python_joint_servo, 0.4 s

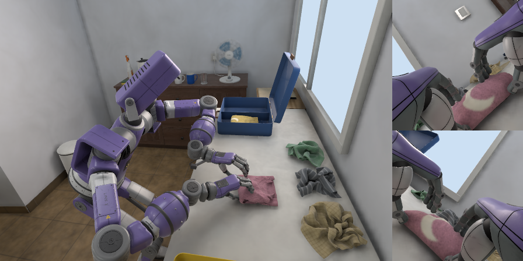R joints 93 60 -75 125 0 -35 74, 574 -91 39, 56 31 -76, 66 38 65, 45, tips 15 16 124, 21 76 125, 4 75 126, -13 77 122. L joints 123 31 -110 127 -3 -85 105, 559 2 40, 63 -11 -76, -75 14 -64, 44, tips 15 -17 124, 21 -76 125, 4 -76 125, -12 -76 122. Torso joints 283. Base. Camera 589 -750 690, -23 84 -49, 97 22 -7
right.servo_j([1.625, 1.044, -1.305, 2.177, -0.005, -0.615, 1.294])
right.gripper.move(0.045)
right.move_thumb(0.015, 0.016, 0.124)
right.move_index(0.021, 0.076, 0.125)
right.move_middle(0.004, 0.075, 0.126)
right.move_ring(-0.013, 0.077, 0.122)
left.servo_j([2.144, 0.539, -1.926, 2.212, -0.055, -1.478, 1.830])
left.gripper.move(0.044)
left.move_thumb(0.015, -0.017, 0.124)
left.move_index(0.021, -0.076, 0.125)
left.move_middle(0.004, -0.076, 0.125)
left.move_ring(-0.012, -0.076, 0.122)
torso.move(0.283)
base.move(0.000, 0.000, 0.000)

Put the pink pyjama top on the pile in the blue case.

right.servo_j([1.616, 1.036, -1.302, 2.162, -0.016, -0.607, 1.295])
right.gripper.move(0.030)
right.move_thumb(0.015, 0.022, 0.124)
right.move_index(0.021, 0.068, 0.125)
right.move_middle(0.004, 0.065, 0.126)
right.move_ring(-0.013, 0.068, 0.122)
left.servo_j([2.135, 0.539, -1.930, 2.199, -0.066, -1.467, 1.833])
left.gripper.move(0.031)
left.move_thumb(0.015, -0.023, 0.124)
left.move_index(0.021, -0.068, 0.125)
left.move_middle(0.004, -0.068, 0.125)
left.move_ring(-0.012, -0.067, 0.122)
